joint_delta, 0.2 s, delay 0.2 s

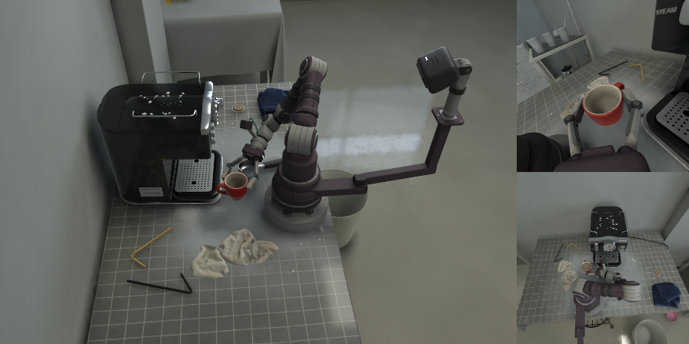R joints 20 59 33 137 -25 45 55, 5 155 122, -80 52 -30, 55 84 0, 60. Camera -843 165 1001, 70 -5 -71, -8 -100 0

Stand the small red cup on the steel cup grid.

R624504463522444416521480
